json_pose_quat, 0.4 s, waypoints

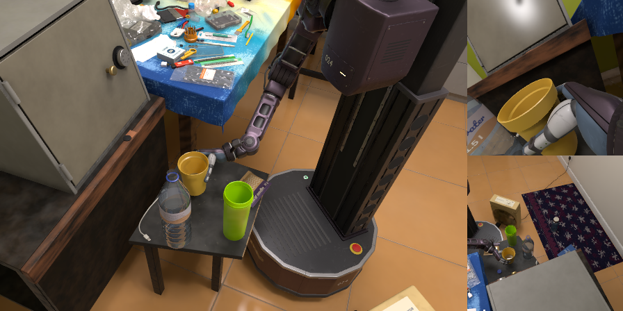R 461 -112 136, 79 51 -35, 54 -84 0, 79, tips 13 -9 104, 17 84 105, 3 80 106, -11 80 102, -23 90 84. Camera 698 609 1041, -31 -60 -73, -92 39 6
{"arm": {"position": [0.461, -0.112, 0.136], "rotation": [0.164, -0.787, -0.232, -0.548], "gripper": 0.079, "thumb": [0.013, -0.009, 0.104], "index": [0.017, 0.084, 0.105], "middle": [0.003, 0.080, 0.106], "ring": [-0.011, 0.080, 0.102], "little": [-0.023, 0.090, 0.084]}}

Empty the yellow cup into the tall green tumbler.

{"arm": {"position": [0.457, -0.086, 0.202], "rotation": [0.157, -0.762, -0.343, -0.527], "gripper": 0.064, "thumb": [0.012, 0.001, 0.106], "index": [0.017, 0.082, 0.105], "middle": [0.003, 0.070, 0.105], "ring": [-0.011, 0.079, 0.102]}}
